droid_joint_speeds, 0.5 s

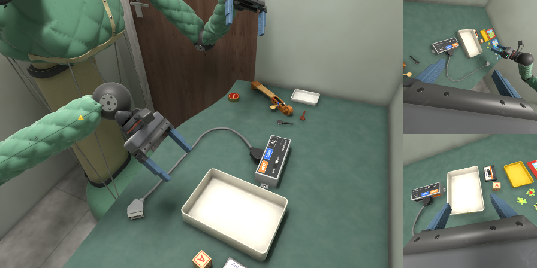R joints 8 51 -23 134 20 -74 -133, 646 -303 213, 72 3 -70, 3 -100 -2, 92. L joints 23 26 -10 130 -111 93 17, 644 136 381, 30 -72 -63, -62 -65 44, 110. Torso joints 789. Camera 948 -656 725, -39 62 -68, 88 48 -7

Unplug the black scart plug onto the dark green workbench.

[0.26, -0.45, -0.38, -0.19, -0.29, -0.27, -0.03, 0.25, 0.00, 0.00, 0.00, 0.00, 0.00, 0.00, 0.00, 0.00, 0.000]
